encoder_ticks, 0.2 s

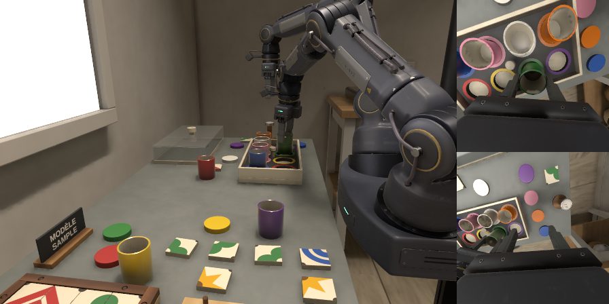R joints 35 13 0 80 -17 76 -24, 382 -521 223, 1 0 -100, -15 -99 0, 66. L joints -60 71 10 59 -20 61 51, 320 -336 98, 6 -14 -99, -40 -91 11, 54. Torso joints 458. Base. Camera 320 740 366, 18 -94 -29, -98 -18 -3
2445,2198,2048,2953,1857,2908,1777,66,1371,2858,2160,2715,1816,2743,2627,54,458,0,0,2048

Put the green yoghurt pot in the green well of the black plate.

2445,2198,2048,2954,1857,2908,1778,66,1374,2859,2157,2735,1814,2723,2630,50,458,0,0,2048
